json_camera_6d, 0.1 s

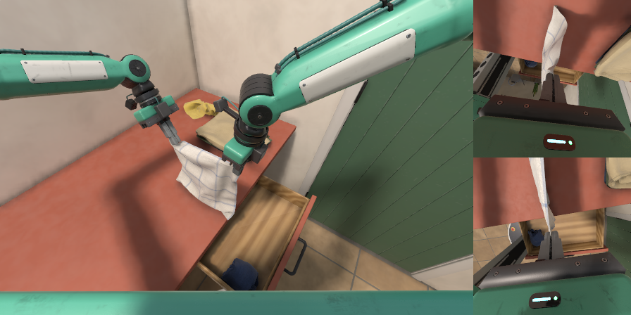R 4 30 490, -17 61 77, 56 -58 59, 2. L -191 -55 589, 39 81 44, 55 -59 59, 2. Base. Head 0 48. Camera 1444, 0 -67 -75
{"right": {"position": [0.004, 0.030, 0.490], "rotation": [-0.812, -0.532, 0.241, 0.558, -0.583, 0.590], "gripper": 0.002}, "left": {"position": [-0.191, -0.055, 0.589], "rotation": [-0.736, -0.014, 0.677, 0.552, -0.591, 0.588], "gripper": 0.002}, "base": [0.000, 0.000, 0.000], "head": [-0.001, 0.839]}

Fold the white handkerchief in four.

{"right": {"position": [0.016, 0.027, 0.514], "rotation": [-0.809, -0.537, 0.241, 0.557, -0.566, 0.608], "gripper": 0.000}, "left": {"position": [-0.180, -0.058, 0.612], "rotation": [-0.744, -0.010, 0.668, 0.551, -0.574, 0.606], "gripper": 0.000}, "base": [0.000, 0.000, 0.000], "head": [-0.003, 0.839]}
